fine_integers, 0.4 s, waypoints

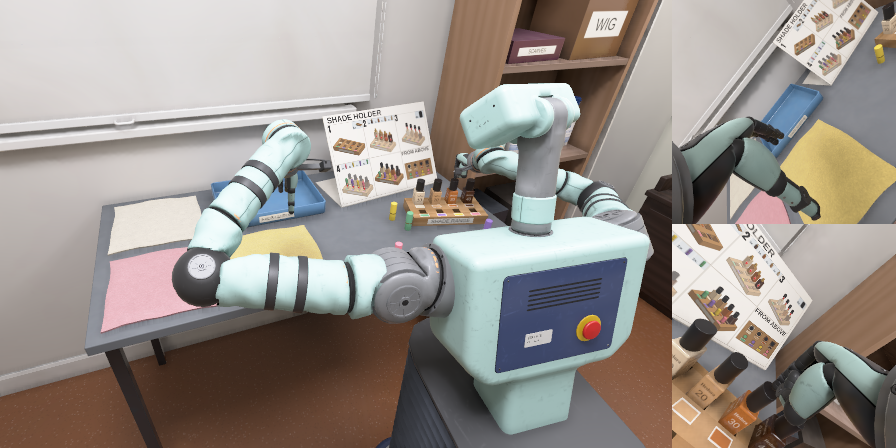R 656 -209 130, 33 -5 -94, 93 -14 33, 0, tips 17 37 68, 14 40 104, 6 37 63. L 450 364 231, 0 0 -100, -100 0 0, 81, tips 13 10 103, 18 -89 104, 3 -89 105. Base. Camera -341 476 707, 79 -23 -56, -25 -97 4
65607,-20873,13031,21763,18712,3224,0,1729,3701,6763,1448,3980,10449,559,3674,6273,45009,36410,23079,22198,-22206,-7,8060,1268,1029,10332,1784,-8899,10428,343,-8948,10526,0,0,0

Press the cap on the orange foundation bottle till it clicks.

65565,-20882,12256,21894,18837,3023,0,1790,3723,6827,1397,3977,10462,565,3650,6293,45025,36402,23102,22195,-22205,-14,8060,1267,1029,10332,1784,-8899,10428,343,-8948,10526,9,24,3
